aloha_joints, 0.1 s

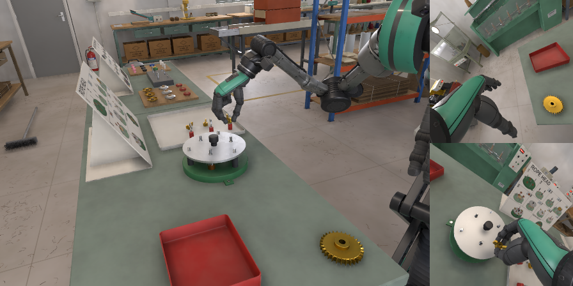R joints -11 36 50 124 39 -92 14, 354 -536 126, 1 0 -100, 85 -52 1, 10, tips 16 34 124, 24 59 125, 6 60 125, -10 42 56, -22 42 51. L joints 105 29 -78 115 65 -97 82, 460 1 264, 0 0 -100, -100 0 0, 96, tips 15 12 123, 21 -106 124, 4 -106 125, -13 -107 122, -28 -104 102. Torso joints 235. Camera 891 87 468, -54 -71 -46, -77 63 -6
[1.829, 0.501, -1.370, 2.006, 1.130, -1.700, 1.430, 1.00, 0.015, 0.012, 0.123, 0.021, -0.106, 0.124, 0.004, -0.106, 0.125, -0.013, -0.107, 0.122, -0.028, -0.104, 0.102, -0.187, 0.627, 0.867, 2.167, 0.682, -1.598, 0.251, 0.11, 0.016, 0.034, 0.124, 0.024, 0.059, 0.125, 0.006, 0.060, 0.125, -0.010, 0.042, 0.056, -0.022, 0.042, 0.051, 0.235]

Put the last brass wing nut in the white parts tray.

[1.829, 0.500, -1.370, 2.007, 1.130, -1.701, 1.431, 1.00, 0.015, 0.012, 0.123, 0.021, -0.106, 0.124, 0.004, -0.106, 0.125, -0.013, -0.107, 0.122, -0.028, -0.104, 0.102, -0.224, 0.610, 1.001, 2.085, 0.736, -1.578, 0.117, 0.00, 0.016, 0.046, 0.120, 0.023, 0.053, 0.123, 0.006, 0.053, 0.123, -0.011, 0.043, 0.056, -0.021, 0.041, 0.051, 0.235]
